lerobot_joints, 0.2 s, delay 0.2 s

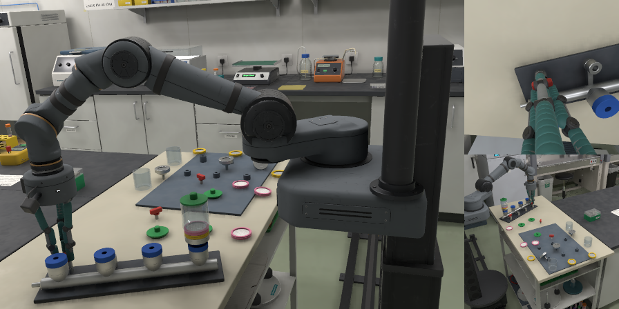R joints -38 23 57 71 -16 59 35, 633 218 61, 1 0 -100, -58 -81 -1, 19. Torso joints 771. Base. Camera -25 944 564, 30 -90 -31, -95 -30 -6
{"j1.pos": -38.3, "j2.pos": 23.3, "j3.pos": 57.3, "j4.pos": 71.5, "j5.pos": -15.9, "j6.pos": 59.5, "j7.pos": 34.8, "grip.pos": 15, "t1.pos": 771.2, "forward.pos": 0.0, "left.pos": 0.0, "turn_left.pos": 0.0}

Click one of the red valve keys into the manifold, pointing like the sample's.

{"j1.pos": -38.3, "j2.pos": 23.3, "j3.pos": 57.1, "j4.pos": 71.6, "j5.pos": -16.0, "j6.pos": 59.7, "j7.pos": 34.8, "grip.pos": 26, "t1.pos": 771.2, "forward.pos": 0.0, "left.pos": 0.0, "turn_left.pos": 0.0}
